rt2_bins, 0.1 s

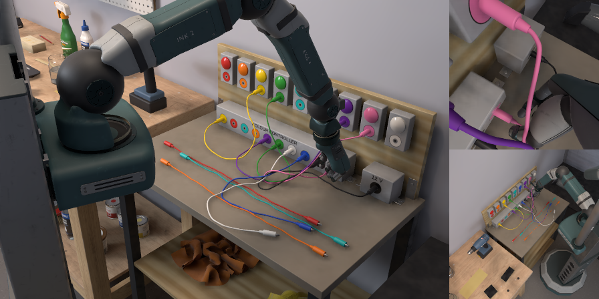R 657 93 910, 8 61 -79, 29 -77 -57, 7, tips 15 31 124, 15 63 126, 6 44 74. Base. Camera -62 -852 1656, 35 79 -51, 91 -41 -1

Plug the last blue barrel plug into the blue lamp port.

0 129 115 134 127 126 128 234 128 128 128 128 128 128 128 128 128 128 128 128
